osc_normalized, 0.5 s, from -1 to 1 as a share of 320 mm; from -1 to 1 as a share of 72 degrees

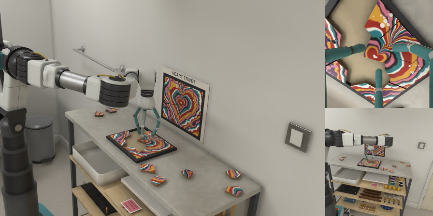R 463 -404 44, 0 0 -100, 8 -100 0, 59, tips 0 -36 199, 31 18 199, -31 18 200. Base. Camera -549 -1445 792, 68 63 -38, 70 -72 6

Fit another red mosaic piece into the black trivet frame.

[-0.038, -0.223, 0.014, -0.006, -0.017, 0.688, 0.33, 0.000, 0.000, 0.000, 0.000, 0.000, 0.000, 0.000, 0.000, 0.000, 0.000, 0.000, 0.000]
